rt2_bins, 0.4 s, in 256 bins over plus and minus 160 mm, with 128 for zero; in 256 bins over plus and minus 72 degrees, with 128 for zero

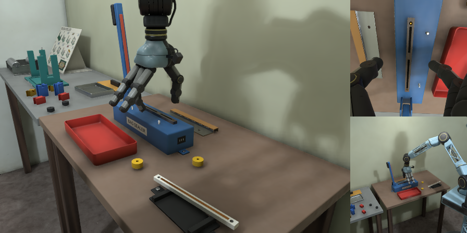R 766 101 108, 1 0 -100, -96 29 -1, 95, tips 0 -66 176, 30 125 157, 0 52 178, -30 125 157. Camera 171 -388 355, 76 54 -36, 58 -81 1

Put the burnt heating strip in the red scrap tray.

0 128 128 126 128 128 128 147 128 136 128 128 128 128 128 117 115 128 128 128
